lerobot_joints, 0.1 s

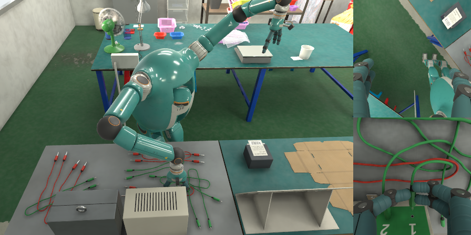R joints 81 85 -95 114 77 -59 5, 407 -368 38, 9 -7 -99, 69 73 1, 2, tips 0 -10 129, 12 8 129, -12 10 131. L joints 155 84 -112 79 -57 116 -66, 397 382 522, 0 0 -100, 0 -100 0, 126, tips 0 75 145, 12 -74 147, -12 -74 147. Torso joints 470. Base. Camera 811 -860 1052, -49 58 -65, 75 66 2
{"right_j1.pos": 81.4, "right_j2.pos": 85.1, "right_j3.pos": -95.4, "right_j4.pos": 114.3, "right_j5.pos": 77.0, "right_j6.pos": -58.7, "right_j7.pos": 5.3, "right_grip.pos": 2, "right_thumb_x.pos": 0.0, "right_thumb_y.pos": -10.4, "right_thumb_z.pos": 129.1, "right_index_x.pos": 11.5, "right_index_y.pos": 8.3, "right_index_z.pos": 129.4, "right_middle_x.pos": -11.5, "right_middle_y.pos": 10.1, "right_middle_z.pos": 130.8, "left_j1.pos": 155.0, "left_j2.pos": 84.2, "left_j3.pos": -111.8, "left_j4.pos": 78.5, "left_j5.pos": -57.2, "left_j6.pos": 115.7, "left_j7.pos": -66.1, "left_grip.pos": 100, "left_thumb_x.pos": 0.0, "left_thumb_y.pos": 75.1, "left_thumb_z.pos": 145.4, "left_index_x.pos": 11.5, "left_index_y.pos": -74.1, "left_index_z.pos": 146.5, "left_middle_x.pos": -11.5, "left_middle_y.pos": -74.1, "left_middle_z.pos": 146.5, "t1.pos": 469.6, "forward.pos": 0.0, "left.pos": 0.0, "turn_left.pos": 0.0}

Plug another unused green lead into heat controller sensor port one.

{"right_j1.pos": 81.4, "right_j2.pos": 85.0, "right_j3.pos": -95.3, "right_j4.pos": 114.0, "right_j5.pos": 77.3, "right_j6.pos": -58.7, "right_j7.pos": 4.9, "right_grip.pos": 0, "right_thumb_x.pos": 0.0, "right_thumb_y.pos": 13.2, "right_thumb_z.pos": 109.0, "right_index_x.pos": 11.5, "right_index_y.pos": -10.8, "right_index_z.pos": 116.8, "right_middle_x.pos": -11.5, "right_middle_y.pos": -12.5, "right_middle_z.pos": 115.5, "left_j1.pos": 155.0, "left_j2.pos": 84.2, "left_j3.pos": -111.8, "left_j4.pos": 78.6, "left_j5.pos": -57.2, "left_j6.pos": 115.7, "left_j7.pos": -66.1, "left_grip.pos": 100, "left_thumb_x.pos": 0.0, "left_thumb_y.pos": 75.1, "left_thumb_z.pos": 145.4, "left_index_x.pos": 11.5, "left_index_y.pos": -74.1, "left_index_z.pos": 146.5, "left_middle_x.pos": -11.5, "left_middle_y.pos": -74.1, "left_middle_z.pos": 146.5, "t1.pos": 469.6, "forward.pos": 0.1, "left.pos": 0.0, "turn_left.pos": 0.0}
